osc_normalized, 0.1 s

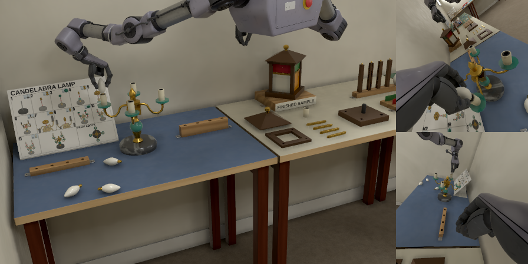R 394 -256 376, -21 25 -94, 66 75 5, 0, tips 15 41 124, 21 52 125, 5 49 125, -12 41 60, -27 39 55. L 591 376 293, 1 0 -100, 16 99 0, 25, tips 15 -27 124, 22 -67 125, 5 -67 125, -12 -43 56, -28 -40 50. Base. Camera -1017 1212 831, 71 -58 -40, -65 -76 -5

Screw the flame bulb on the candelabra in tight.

[0.000, 0.000, 0.000, 0.000, 0.000, 0.000, 1.00, 0.000, 0.000, 0.000, 0.000, 0.000, 0.000, 0.000, 0.000, 0.000, 0.000, 0.000, 0.000, 0.000, 0.000, 0.000, 0.000, 0.000, 0.000, 0.000, 0.000, 0.000, 0.78, 0.000, 0.025, 0.006, 0.003, -0.007, 0.000, 0.000, -0.014, 0.006, 0.000, 0.000, 0.000, 0.000, 0.000, 0.000, 0.000, 0.000, 0.000]
